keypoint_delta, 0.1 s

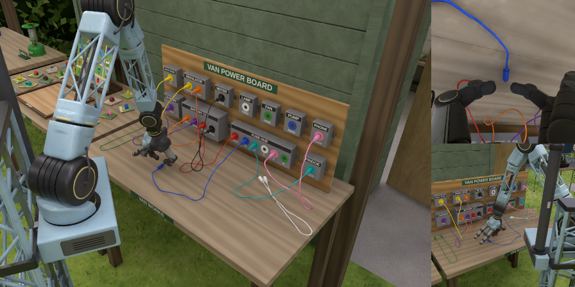R -228 941 1312, 5 97 25, -86 -8 50, 27, tips 0 -26 158, 30 123 159, 0 24 160, -30 124 157. Base. Camera 985, 0 54 84, 100 -1 0

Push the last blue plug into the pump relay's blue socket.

R500500500496499503504499498t500499500i500503497m500500500r500500501 B500500500
